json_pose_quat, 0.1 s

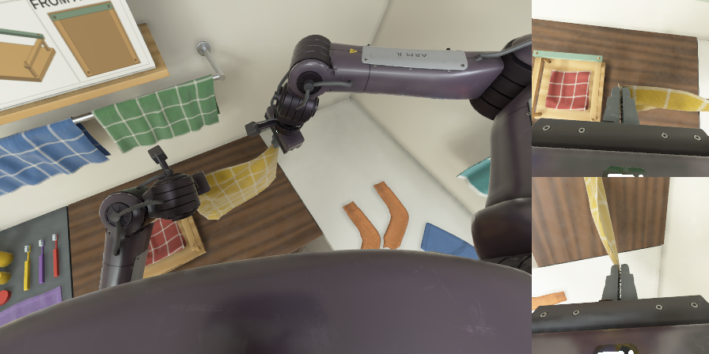R 504 -93 1149, 30 10 -95, 89 32 32, 2. L 407 162 1129, 54 20 -82, 34 -94 0, 2. Base. Head -8 60. Camera 121 -9 1637, 49 -7 -87, -14 -99 0
{"right": {"position": [0.504, -0.093, 1.149], "rotation": [0.094, 0.567, 0.808, 0.130], "gripper": 0.002}, "left": {"position": [0.407, 0.162, 1.129], "rotation": [0.053, -0.939, -0.166, -0.296], "gripper": 0.002}, "base": [0.000, 0.000, 0.000], "head": [-0.138, 1.049]}

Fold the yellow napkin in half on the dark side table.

{"right": {"position": [0.474, -0.105, 1.153], "rotation": [0.085, 0.568, 0.809, 0.121], "gripper": 0.003}, "left": {"position": [0.377, 0.151, 1.132], "rotation": [0.054, -0.940, -0.166, -0.295], "gripper": 0.003}}
